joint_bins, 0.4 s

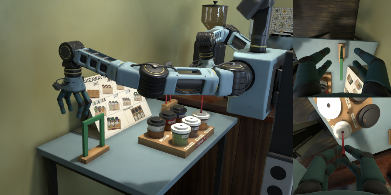R joints 113 33 -90 129 -62 97 -57, 281 -91 252, -7 -17 -98, 89 -46 2, 2, tips 18 -7 132, 19 12 132, -19 6 131, -19 -7 131. L joints 90 53 -71 49 -103 104 -3, 553 494 226, 0 -1 -100, 100 5 0, 56, tips 19 36 131, 19 -36 131, -19 -36 131, -19 36 131. Torso joints 705. Base. Camera -223 1230 612, 51 -81 -30, -84 -54 4

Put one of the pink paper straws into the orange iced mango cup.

114 125 103 136 98 108 133 0 128 128 128 128 128 128 128 128 128 128 128 128 128 128 128 128 128 128 128 129 128 128 128 128 128 128 128 128 128 128 128 128 128 128 128 128
